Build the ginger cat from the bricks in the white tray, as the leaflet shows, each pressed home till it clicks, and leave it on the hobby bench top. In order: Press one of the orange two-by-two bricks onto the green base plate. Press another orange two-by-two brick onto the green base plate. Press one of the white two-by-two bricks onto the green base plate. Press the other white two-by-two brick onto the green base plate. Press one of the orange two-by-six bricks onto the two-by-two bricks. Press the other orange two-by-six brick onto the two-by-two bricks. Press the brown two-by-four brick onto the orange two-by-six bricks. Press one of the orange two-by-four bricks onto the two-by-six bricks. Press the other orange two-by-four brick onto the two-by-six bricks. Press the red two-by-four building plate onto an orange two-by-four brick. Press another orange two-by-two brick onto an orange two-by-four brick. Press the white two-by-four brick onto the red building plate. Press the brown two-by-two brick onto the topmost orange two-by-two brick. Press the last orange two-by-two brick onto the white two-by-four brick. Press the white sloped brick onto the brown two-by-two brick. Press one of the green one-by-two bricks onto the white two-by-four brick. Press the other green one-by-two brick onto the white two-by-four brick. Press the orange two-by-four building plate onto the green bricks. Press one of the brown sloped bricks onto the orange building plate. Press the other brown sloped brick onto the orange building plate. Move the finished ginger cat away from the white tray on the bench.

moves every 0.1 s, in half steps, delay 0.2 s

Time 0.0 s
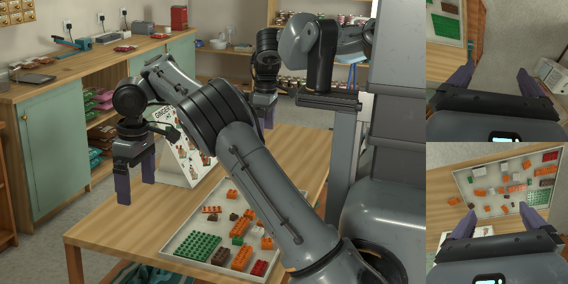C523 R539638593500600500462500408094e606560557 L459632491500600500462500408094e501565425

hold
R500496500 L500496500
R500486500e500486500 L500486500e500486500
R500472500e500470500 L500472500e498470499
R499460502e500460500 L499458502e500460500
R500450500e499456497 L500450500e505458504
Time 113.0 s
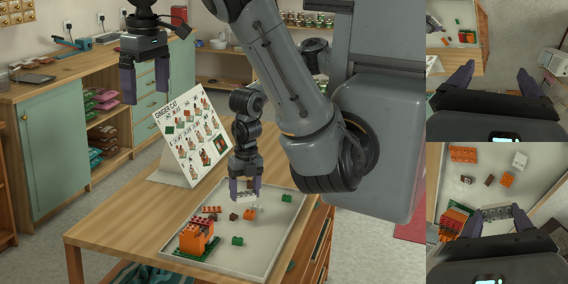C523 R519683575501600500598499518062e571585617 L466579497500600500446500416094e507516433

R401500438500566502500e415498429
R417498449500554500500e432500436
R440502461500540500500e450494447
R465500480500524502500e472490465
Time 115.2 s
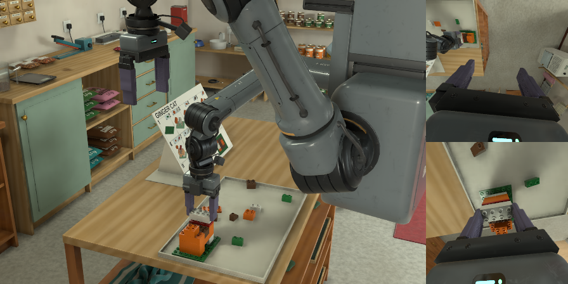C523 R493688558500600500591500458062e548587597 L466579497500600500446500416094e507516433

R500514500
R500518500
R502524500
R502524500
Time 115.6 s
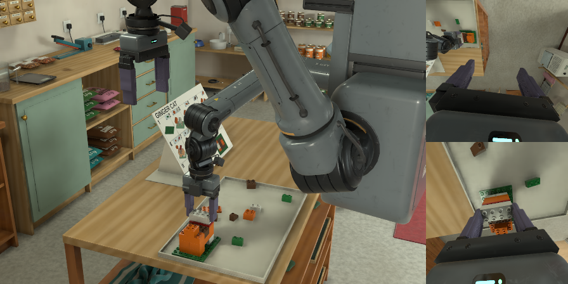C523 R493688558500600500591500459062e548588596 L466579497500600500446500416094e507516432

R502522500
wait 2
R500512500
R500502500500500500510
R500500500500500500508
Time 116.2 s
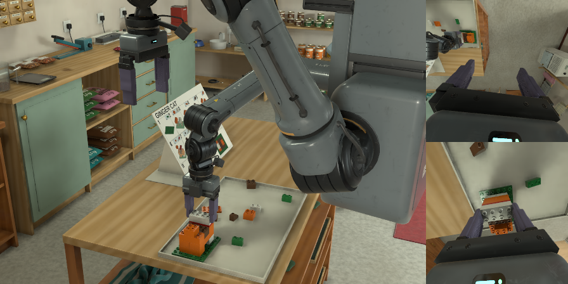C523 R493689558500600500591500459062e548588596 L466580497500600500446500416094e507516432

hold
hold
hold
hold
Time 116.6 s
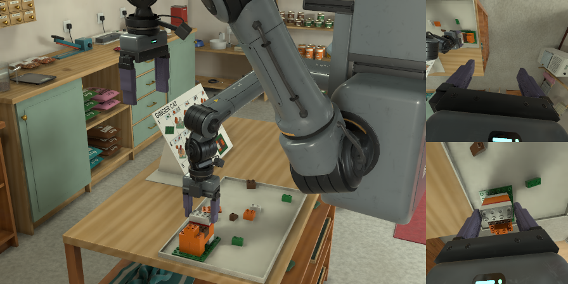C523 R493689558500600500591500459070e548588596 L466579497500600500446500416094e507516433

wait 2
R500486500
R501468504
R507454517500498500500
R519452534500494500500
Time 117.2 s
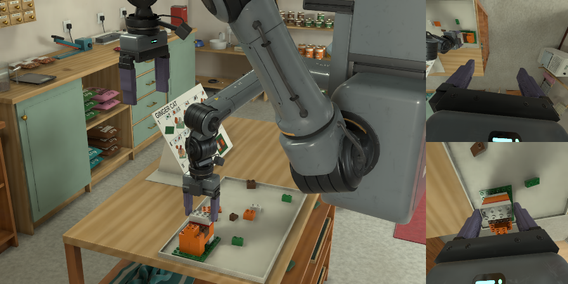C523 R493685559500600500591500459070e548586597 L466579497500600500446500416094e507516433

R532468562500490500500e543470544
R544488589500486500469e560474555
R551498604500484500500
R554500609500484500500
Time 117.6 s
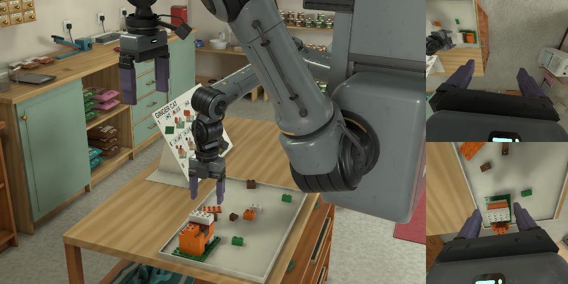C523 R500678572500600500594500465070e558580606 L466579497500600500446500416094e507516432

R554498609500484500500
R556500609500484498500
R556502611500484498500e573490537
R554502613500484500500e570488530
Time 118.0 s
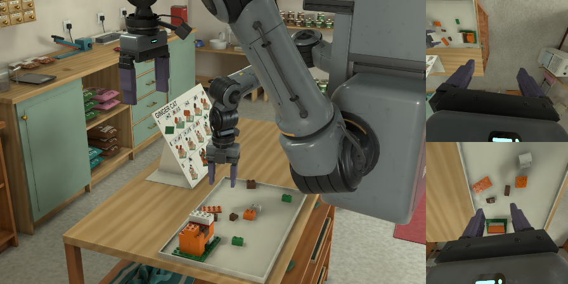C523 R512678596500600500597500478042e575578618 L466579497500600500446500416094e507516433

R556510613500484500500
R556524611500482500500
R555546607502482500500
R553564605502484500500e538542515
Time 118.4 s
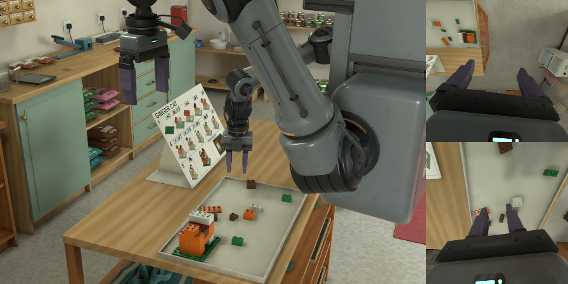C523 R526682624500600499600500492039e590578625 L466579497500600500446500416094e507516432

R546574589500488500500e525550510
R533570567500490500500e511546506
R518552538e503538505
R507532515502498500500e502526500
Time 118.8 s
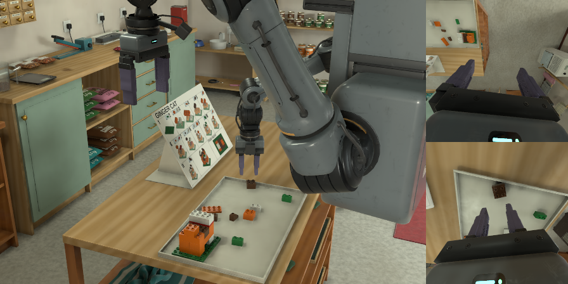C523 R534696640501600499600499501039e596588627 L466579497500600500446500416094e507516432

R501514506
hold
hold
R500500498
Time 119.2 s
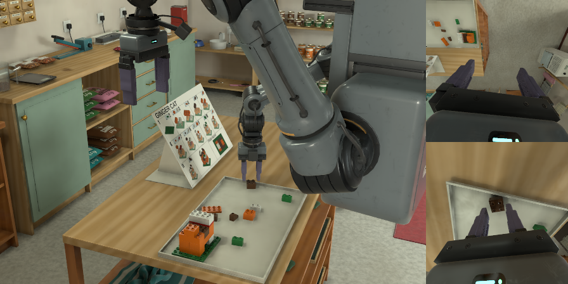C523 R535700643500600500600500502039e596591627 L466579497500600500446500416094e507516433

hold
hold
hold
R500506500
R500512498
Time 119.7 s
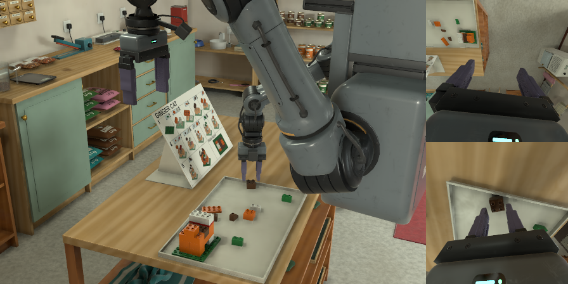C523 R535700642500600500600500502039e596591627 L466579497500600500446500416094e507516433

R500522498500498500500
R498528500
R500524500
R500514500
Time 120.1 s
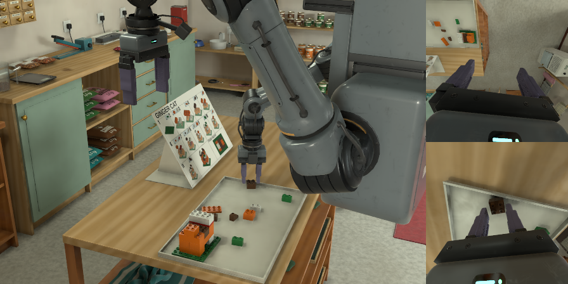C523 R535704642501600500600499503039e595593627 L466579497500600500446500416094e507516433

R500508500
hold
hold
R500500500500500500461
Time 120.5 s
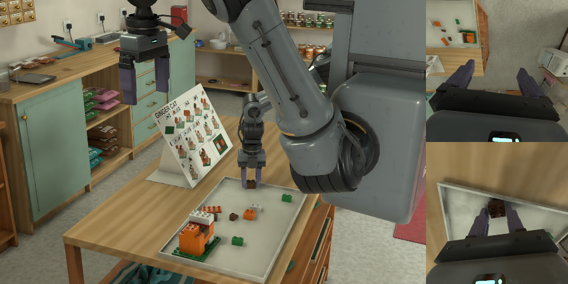C523 R535706642500600500600500503039e594595626 L466579497500600500446500416094e507516433

hold
hold
hold
hold
hold
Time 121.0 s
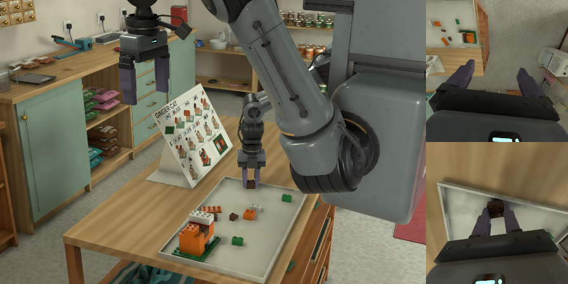C523 R535706642500600500600500503030e594595626 L466579497500600500446500416094e507516433

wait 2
R500484498
R497466493500498500500
R488438476500492500500
R478416452500486500500
R464408427500476500500e492448497
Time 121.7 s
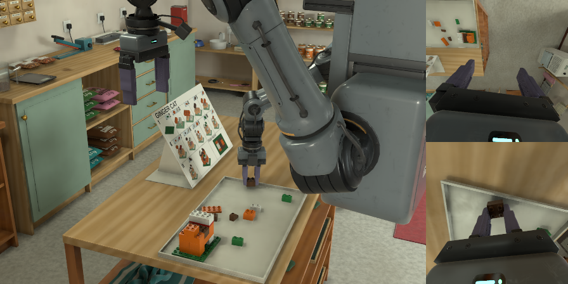C523 R534699639500600500600500505030e596591627 L466579497500600500446500416094e507516433

R453416405498468500500e475452492
R448438392498464500500e458466487
R448466390500464498500e439480479
R446486387500464498500e427486473
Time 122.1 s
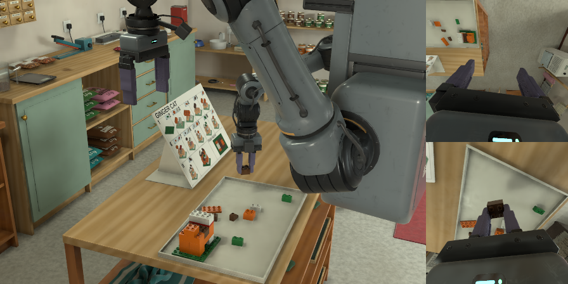C523 R525681620499600500596501527030e592581625 L466579497500600500446500416094e507516432

R448496388498464500500
R446498389498464502500
R446500389500464500500
R448502388500464500500
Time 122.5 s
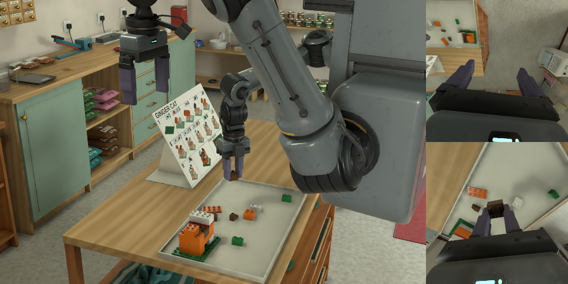C523 R513679595500600500585500553030e576579619 L466579497500600500446500416094e507516433

R448500390500464500500e419496441
R448500390500464500500e422494436
R446500389500464502500e427496431
R448500392498466500500
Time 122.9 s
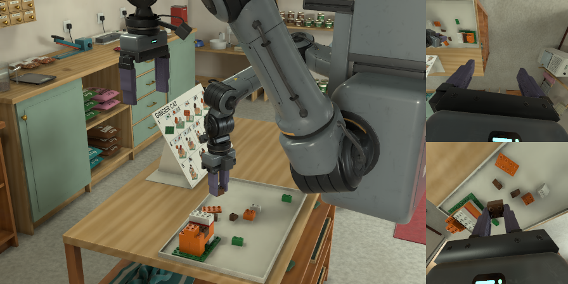C523 R503679574500600501570499572030e557579606 L466579497500600500446500416094e507516433

R451498396498466500500
R458500412500472500500
R470504436500480500500
R482508462500488502500
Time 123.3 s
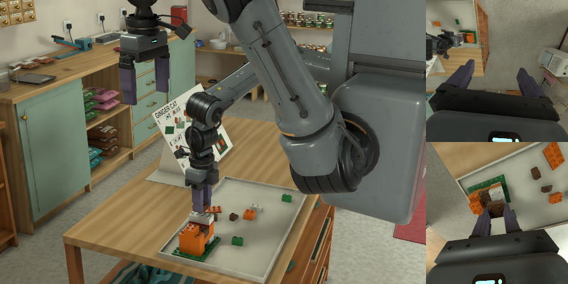C523 R491679548501600500547500588030e543580589 L466579497500600500446500416094e507516433

R493512485500494502500
R499510496
R498502500
hold
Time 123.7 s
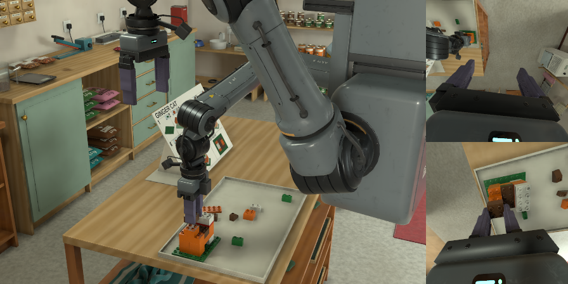C523 R488681543500600500541500591030e541581585 L466579497500600500446500416094e507516433

hold
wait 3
R502508500
R502514500
R502514498
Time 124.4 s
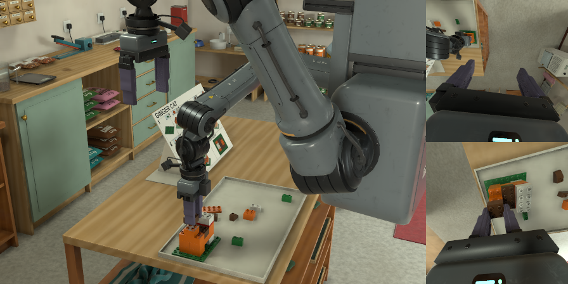C523 R488682543500600500541500591030e540581585 L466579497500600500446500416094e507516433

R500512498
R500510500
R500508500
R500506500
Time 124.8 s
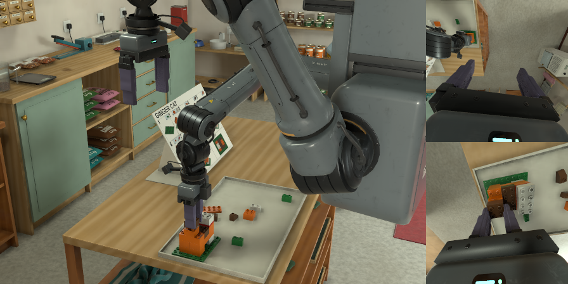C523 R488684543500600500541500591030e540583585 L466579497500600500446500416094e507516433

R500508500
R500510500
R500512500
R500514500
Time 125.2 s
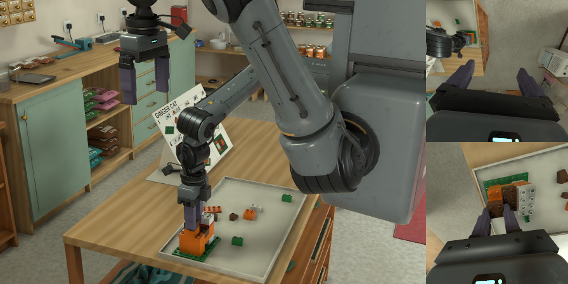C523 R488685543500600500541500591030e540584585 L466579497500600500446500416094e507516433

R500514500
hold
hold
R500508500
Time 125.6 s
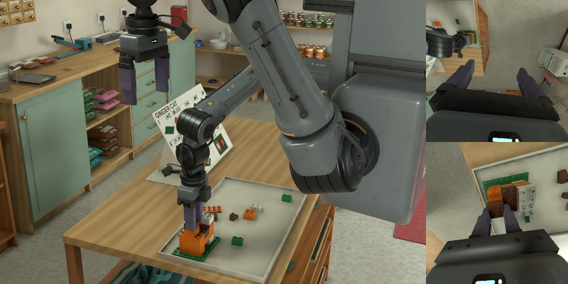C523 R488686543500600500541500591030e540584584 L466579497500600500446500416094e507516433

R500502500500500500510
R500500500500500500508
hold
hold
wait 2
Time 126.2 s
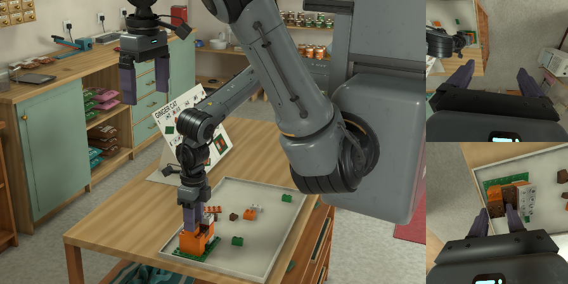C523 R488686543500600500541500591038e540584584 L466579497500600500446500416094e507516433

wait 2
R500484500
R502468502
R507464507
R515470517
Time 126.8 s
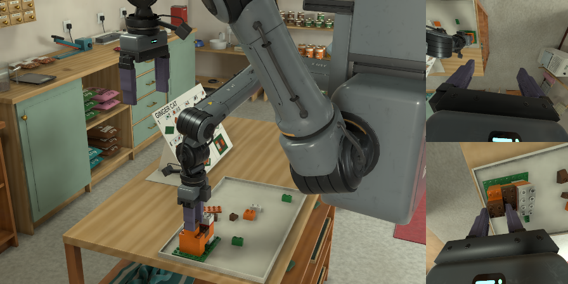C523 R488683543500600500541500591038e540582585 L466579497500600500446500416094e507516433

R534482540500498500500e529474542
R554494564e548478565
R571500581500498500500
R580502591500496500500
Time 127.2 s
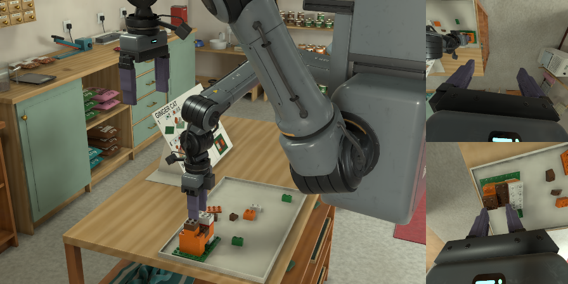C523 R494678550500600500540500591038e547577594 L466579497500600500446500416094e507516432

R583510595500496500500
R583522595500496498500
R583544593500496498500
R580564591e580528554
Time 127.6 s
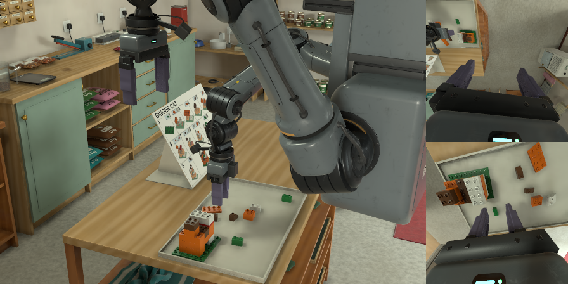C523 R514680572500600500538500593038e565577612 L466579497500600500446500416094e507516432

R568574577500498500500
R551572557e554554530
R531556534500498500500e533546518
R514534515e515524509
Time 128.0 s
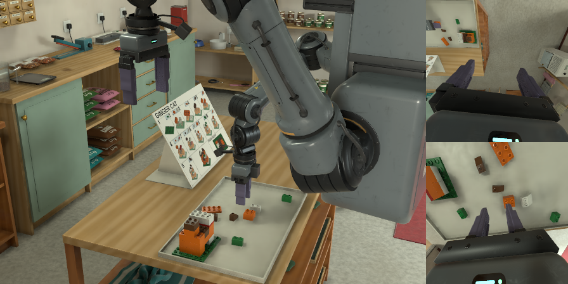C523 R529695589500600500536500593038e581585622 L466579497500600500446500416094e507516432

R499514506
hold
hold
R500498500
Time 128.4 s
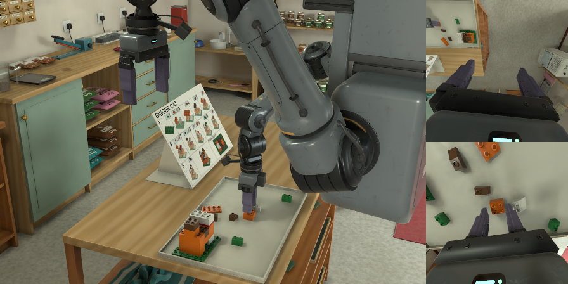C523 R530700591500600500536500593038e582589623 L466579497500600500446500416094e507516432

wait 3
R502506500
R502512500
R502522500
R500528500
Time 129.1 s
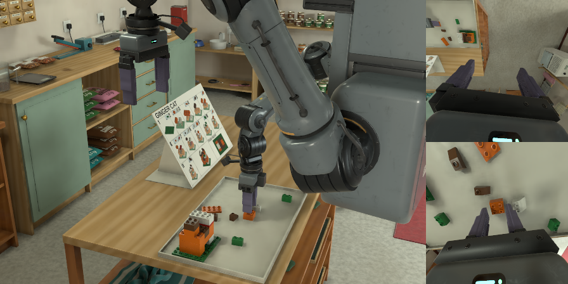C523 R531701591500600500536500593038e582589623 L466579497500600500446500416094e507516432

R500524500
R500516500
hold
hold
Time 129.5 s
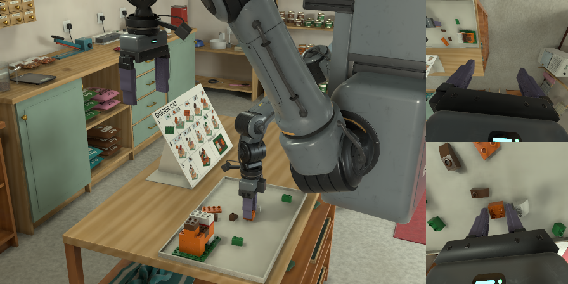C523 R531706591500600500536500593038e581593622 L466579497500600500446500416094e507516432

R500500500500500500462
hold
hold
hold
hold
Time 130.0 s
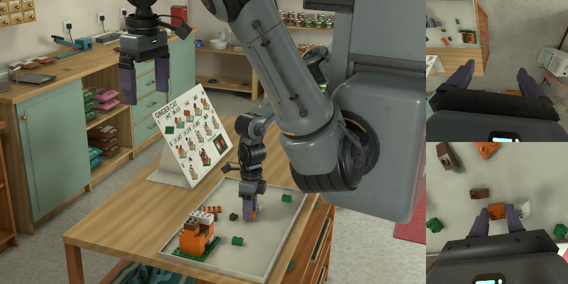C523 R531706591500600500536500593038e581593622 L466579497500600500446500416094e507516432

hold
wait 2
R500486500
R496468497
R482444487500502500500
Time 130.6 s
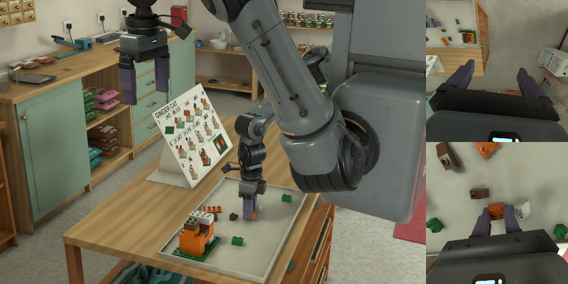C523 R531706591500600500536500593030e582592622 L466579497500600500446500416094e507516432

R465424470
R444410450500502500500e453452476
R428410435500504500500e432450460
R417430427500504498500
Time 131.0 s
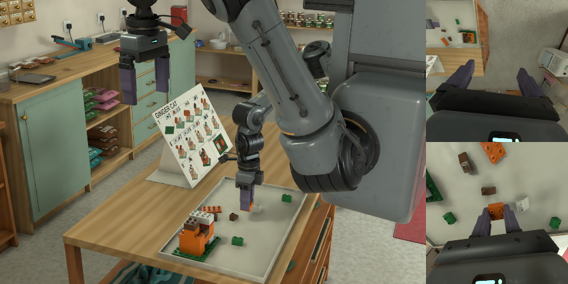C523 R523689585499600500537500593030e577584620 L466579497500600500446500416094e507516432

R416454425
R416476423500504500500
R419492427
R435500440500502500500
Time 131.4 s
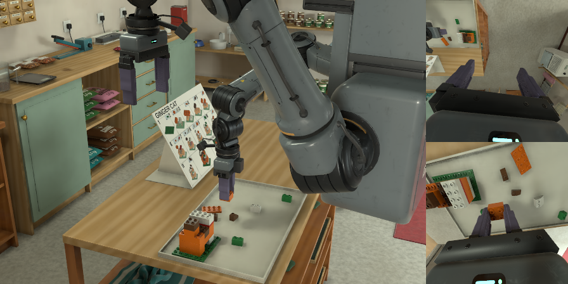C523 R507678570500600500539500592030e559579607 L466579497500600500446500416094e507516433

R453500457500502502500
R472500477500502502500
R487500492
hold
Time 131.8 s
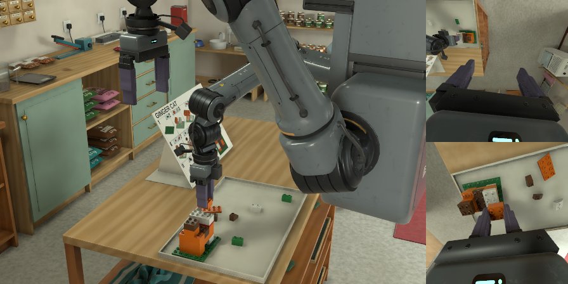C523 R494678558500600500541500591030e549581597 L466579497500600500446500416094e507516433

R500500500
hold
hold
hold
hold
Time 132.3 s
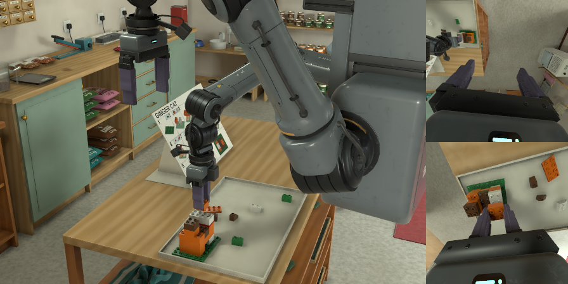C523 R493678558500600500541500591030e549581597 L466579497500600500446500416094e507516432

hold
R500504500
R500510500
R502514500
R502516500
R500516500
R500512500e497498495
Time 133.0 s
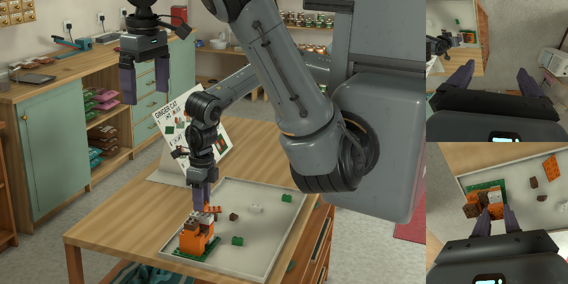C523 R493681558500600500541500591030e549582597 L466579497500600500446500416094e507516433

R500508500e498498498
R500506500
R500508500
R500508500
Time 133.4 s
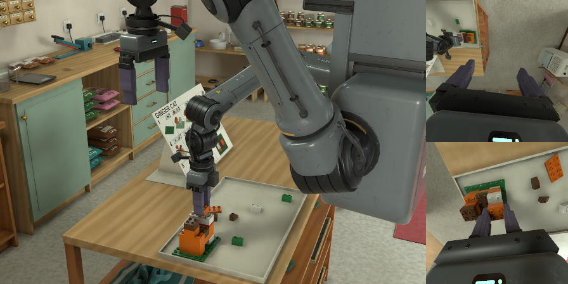C523 R493683558500600500541500591030e548583597 L466579497500600500446500416094e507516433

R500510500
R500514500
R500516500
R500514500
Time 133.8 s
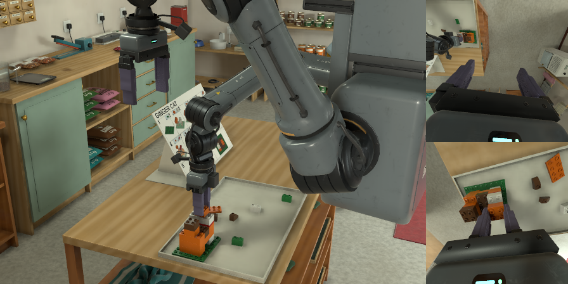C523 R493684558500600500541500591030e548584597 L466579497500600500446500416094e507516433

hold
R500516500
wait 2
R500508500
R500502500500500500510
R500500500500500500508
hold
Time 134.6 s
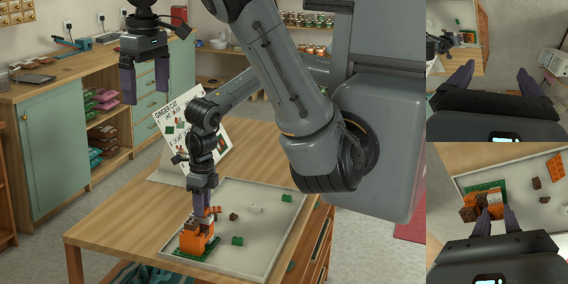C523 R493684558500600500541500591030e548584597 L466579497500600500446500416094e507516433

hold
hold
hold
hold
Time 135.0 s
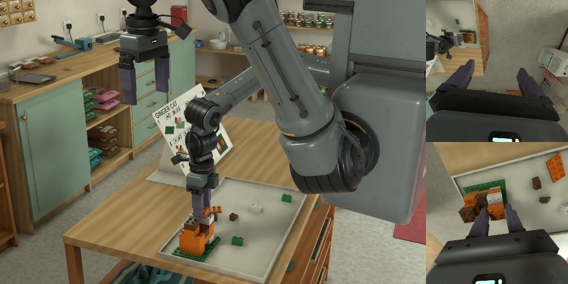C523 R493684558500600500541500591038e548584597 L466579497500600500446500416094e507516433

hold
R500484500
R500470502
R505464507500506500500
R516470515500514500500
R535482534500530500500
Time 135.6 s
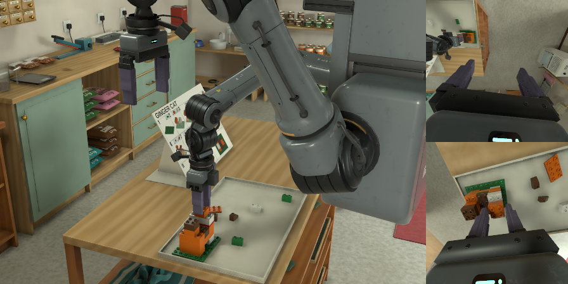C523 R494679559500600500543500590038e549581598 L466579497500600500446500416094e507516433

R552494554500548500500e550482549
R573500573500564500500e569480561
R584502588500576500500e589496572
R590514593498582500500e598516570
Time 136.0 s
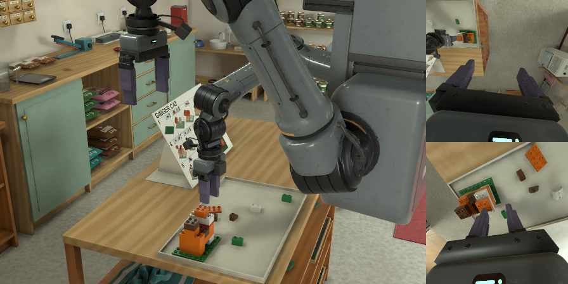C523 R502676568500600500566500575038e560577608 L466579497500600500446500416094e507516432

R590530593498582498500e601526562
R588552590500580498500e597536551
R583572585500576500500e593548540
R567578568500562500500e576556529
